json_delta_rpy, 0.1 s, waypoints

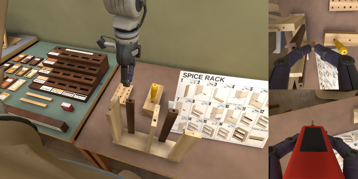R 329 -262 294, 0 0 -100, 0 100 0, 34, tips 0 -27 145, 0 24 146. L 348 219 311, 2 1 -100, 97 26 2, 3, tips 0 10 146, 0 -10 146. Base. Camera 87 40 617, 57 35 -74, 52 -86 0

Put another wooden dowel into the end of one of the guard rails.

{"right": {"position": {"x": 0.9, "y": 0.5, "z": 0.8}, "rotation": {"roll": -0.1, "pitch": -0.2, "yaw": -0.2}, "grip": 0.16, "thumb": {"thumb_x": 0.0, "thumb_y": 39.7, "thumb_z": -20.1}, "index": {"index_x": 0.0, "index_y": -52.0, "index_z": -36.0}}, "left": {"position": {"x": -41.6, "y": -30.9, "z": -0.8}, "rotation": {"roll": -0.5, "pitch": 0.8, "yaw": 0.8}, "grip": 0.00, "thumb": {"thumb_x": 0.0, "thumb_y": -6.5, "thumb_z": -2.7}, "index": {"index_x": 0.0, "index_y": 9.9, "index_z": -3.9}}, "base": {"forward": 0.1, "left": 0.1, "turn_left": 0.0}}
